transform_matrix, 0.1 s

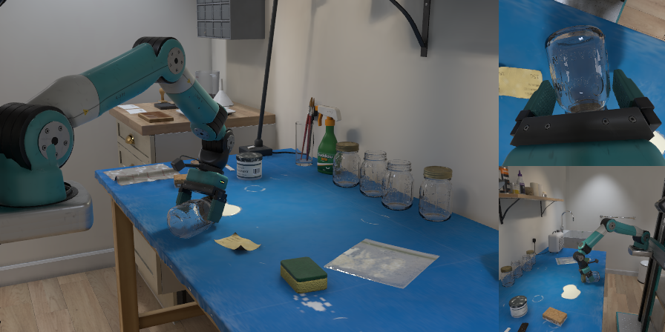R 616 179 46, -41 -23 -89, -49 87 0, 94. Camera 156 -1118 512, 41 88 -25, 91 -42 -1
matrix: -0.774 -0.486 -0.406 0.616 -0.430 0.874 -0.226 0.179 0.465 -0.001 -0.886 0.046; gripper: 0.094

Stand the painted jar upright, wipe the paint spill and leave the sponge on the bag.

matrix: -0.775 -0.486 -0.405 0.616 -0.430 0.874 -0.226 0.179 0.463 0.000 -0.886 0.046; gripper: 0.054
